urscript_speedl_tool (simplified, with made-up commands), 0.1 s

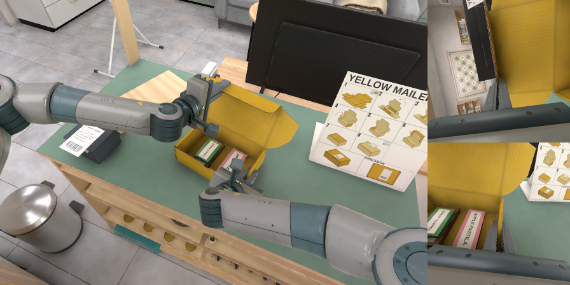R 142 646 381, 45 58 68, 83 0 -56, 9. L 51 468 571, 54 24 81, -13 97 -20, 2. Base. Camera 1490, 3 79 61, 100 -4 0

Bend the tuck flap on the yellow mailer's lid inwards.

right: speedl(in_tool([0.000, 0.000, 0.000, 0.00, 0.00, 0.00]), a=5)
right: rq_move(255)
left: speedl(in_tool([0.004, 0.001, -0.118, -0.06, 0.01, 0.00]), a=5)
left: rq_move(254)
set_base([0.000, 0.000, 0.00])
